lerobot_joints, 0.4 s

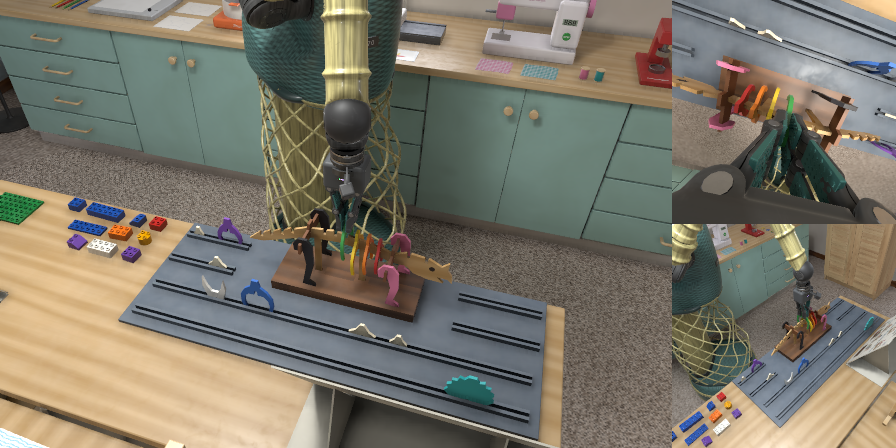R joints 142 -3 -11 118 21 -27 19, 646 -290 200, 0 1 -100, -70 -71 0, 6. Torso joints 650. Base. Camera 1408 -691 935, -68 33 -66, 45 89 -1
{"j1.pos": 142.1, "j2.pos": -3.1, "j3.pos": -10.7, "j4.pos": 117.8, "j5.pos": 21.3, "j6.pos": -26.9, "j7.pos": 18.7, "grip.pos": 5, "t1.pos": 650.1, "forward.pos": 0.0, "left.pos": 0.0, "turn_left.pos": 0.0}

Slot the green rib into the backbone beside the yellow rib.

{"j1.pos": 141.6, "j2.pos": -2.8, "j3.pos": -10.5, "j4.pos": 117.8, "j5.pos": 21.4, "j6.pos": -26.1, "j7.pos": 18.6, "grip.pos": 0, "t1.pos": 650.1, "forward.pos": 0.0, "left.pos": 0.0, "turn_left.pos": 0.0}
